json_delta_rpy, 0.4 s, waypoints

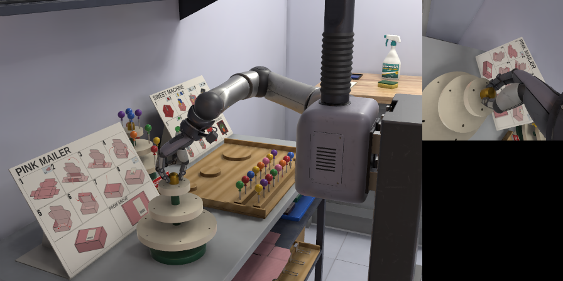R 422 89 207, -1 0 -100, 85 53 -1, 17, tips 11 25 104, 19 54 105, 5 54 104, -8 34 52. Base. Camera -163 1025 676, 43 -84 -32, -90 -44 -3

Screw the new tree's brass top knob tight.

{"arm": {"position": {"x": 0.3, "y": 1.0, "z": 0.6}, "rotation": {"roll": 0.2, "pitch": -0.2, "yaw": -49.8}, "grip": 0.02, "thumb": {"thumb_x": 5.9, "thumb_y": 25.6, "thumb_z": -9.8}, "index": {"index_x": -1.1, "index_y": -13.5, "index_z": -4.1}, "middle": {"middle_x": 0.4, "middle_y": -12.4, "middle_z": -4.8}, "ring": {"ring_x": 0.0, "ring_y": 0.0, "ring_z": -3.2}}}
